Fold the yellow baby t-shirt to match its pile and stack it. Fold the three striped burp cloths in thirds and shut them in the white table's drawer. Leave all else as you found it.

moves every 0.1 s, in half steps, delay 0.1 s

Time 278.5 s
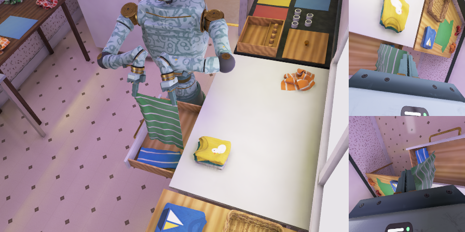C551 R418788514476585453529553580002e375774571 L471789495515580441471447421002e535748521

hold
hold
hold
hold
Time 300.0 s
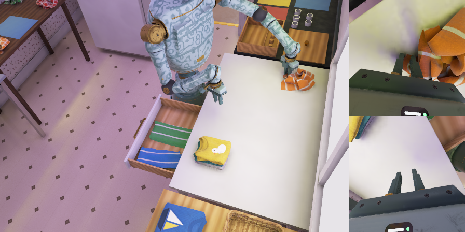C551 R529834533512598487433518572028e460815551 L644867608502600497551496414018e601785663

hold
L498504499500500500497
hold
L499504502500500500497
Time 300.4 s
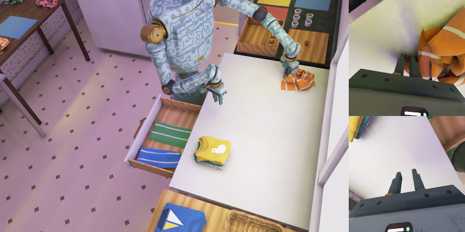C551 R529834533512598487433518572028e460815551 L644867608502600497551496414013e601785663

hold
L498504501502500501497
hold
L499504502502500501497
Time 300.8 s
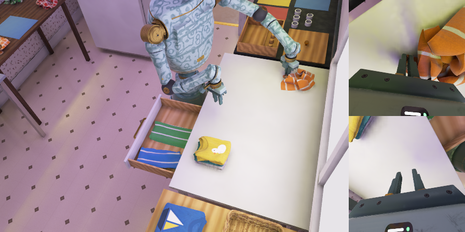C551 R529834533512598487433518572028e460815551 L644867608502600497551496414006e601785663

hold
hold
hold
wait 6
L495498505496498499500
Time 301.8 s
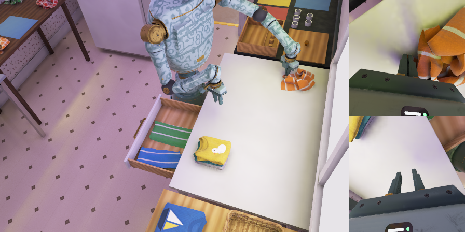C551 R529834533512598487433518572028e460815551 L644867608502600498551497414002e601785663

L490492507494496498500
L484484514493492496500
L477478516491488495500
L469480521492486492500
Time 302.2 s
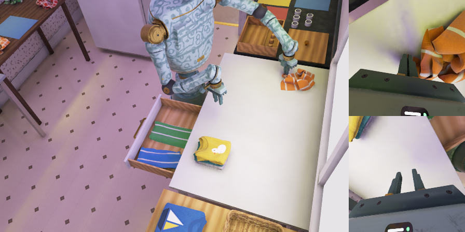C551 R529834533512598487433518572028e460815551 L641865610505600494555492417002e602784669

L463484523493484488500
L455488527496482486500
L450488530496480486500
L448490531496480486500
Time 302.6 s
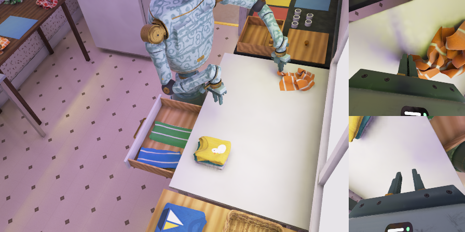C551 R529834533512598487433518572028e460815551 L633862615515598490563483425002e601781682

L445492532495482488500
L446494531495482488500
L447494527493482490500
L448494523490482491500
